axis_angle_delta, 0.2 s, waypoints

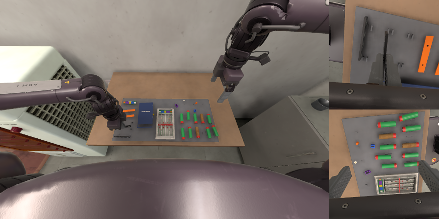R 443 -222 269, 0 0 -100, -100 0 0, 110. L 362 229 68, 0 0 -100, 99 11 0, 4. Base. Head 0 58. Camera 123 1 619, 53 0 -85, 0 -100 0

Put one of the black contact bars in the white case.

right position: 0.1 -0.1 -0.1; rotation: 0.39 0.92 -0.05 0.1
left position: 1.7 -3.8 0.0; rotation: -0.48 0.08 -0.87 1.2; gripper: 0.0
base: 0.0 0.0 0.0
